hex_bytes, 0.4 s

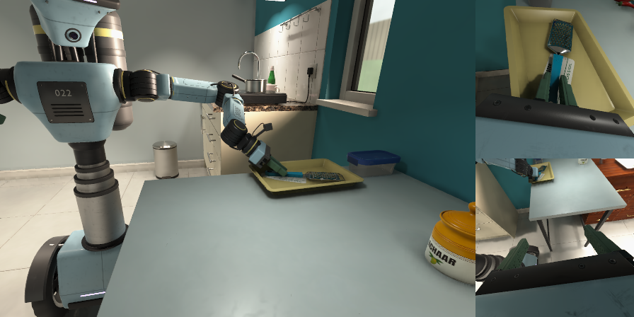R -536 99 484, 84 53 14, 23 -10 -97, 110. L 157 305 734, 80 59 -12, -15 0 -99, 18. Camera 328, 1 34 94, 100 -2 0

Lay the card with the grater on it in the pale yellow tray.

8008008008008008000007EA80180C7FC812803FEF
